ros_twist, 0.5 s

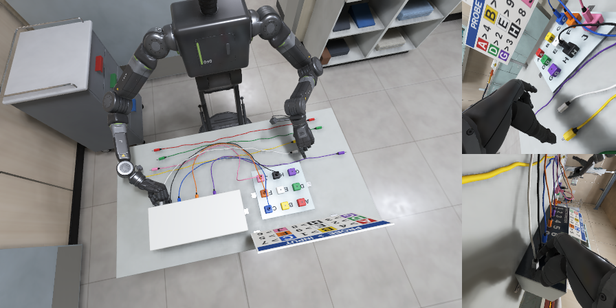R 572 -381 47, 84 0 -54, 0 100 0, 13, tips 15 27 124, 15 67 126, 6 44 74, -10 40 66, -21 39 60. L 440 319 80, 1 32 -95, -100 4 0, 69, tips 17 10 124, 15 -105 124, 6 -43 74, -10 -40 66, -21 -39 60. Base. Camera 770 -48 1003, -36 3 -93, 19 98 -5

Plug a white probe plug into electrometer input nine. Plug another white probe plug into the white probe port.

right_twist: {linear: {x: -0.001, y: -0.001, z: 0.000}, angular: {x: 0.00, y: 0.00, z: 0.00}}
right_gripper: {position: 0.013}
right_thumb: {thumb_x: 0.000, thumb_y: 0.000, thumb_z: 0.000}
right_index: {index_x: 0.000, index_y: 0.000, index_z: 0.000}
right_middle: {middle_x: 0.000, middle_y: 0.000, middle_z: 0.000}
right_ring: {ring_x: 0.000, ring_y: 0.000, ring_z: 0.000}
right_little: {little_x: 0.000, little_y: 0.000, little_z: 0.000}
left_twist: {linear: {x: 0.001, y: -0.002, z: 0.004}, angular: {x: 0.10, y: 0.00, z: 0.00}}
left_gripper: {position: 0.051}
left_thumb: {thumb_x: 0.000, thumb_y: -0.030, thumb_z: 0.001}
left_index: {index_x: 0.000, index_y: 0.028, index_z: 0.002}
left_middle: {middle_x: 0.000, middle_y: 0.000, middle_z: 0.000}
left_ring: {ring_x: 0.000, ring_y: 0.000, ring_z: 0.000}
left_little: {little_x: 0.000, little_y: 0.000, little_z: 0.000}
cmd_vel: {linear: {x: 0.000, y: 0.000}, angular: {z: 0.000}}
